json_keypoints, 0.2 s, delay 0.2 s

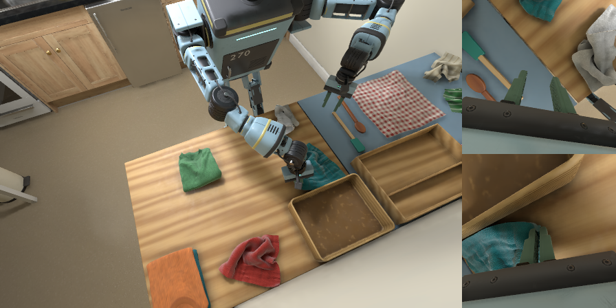R 679 -25 825, 27 15 -95, -20 -96 -20, 5. L 443 235 942, 17 -21 -96, -81 -59 -1, 40. Base. Camera 888 -363 1704, -45 13 -88, 36 93 -5
{"right": {"points": [646.9, -42.0, 939.1, 681.7, -12.7, 827.4, 676.8, -36.4, 822.3]}, "left": {"points": [423.1, 259.4, 1057.5, 419.0, 216.9, 941.4, 467.4, 252.6, 942.2]}, "base": [0.0, 0.0, 0.000]}

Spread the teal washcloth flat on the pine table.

{"right": {"points": [640.6, -52.6, 942.9, 678.4, -17.0, 834.0, 673.5, -41.3, 827.3]}, "left": {"points": [423.2, 258.8, 1057.5, 419.0, 216.4, 941.4, 467.4, 252.1, 942.2]}, "base": [0.0, -0.1, 0.000]}
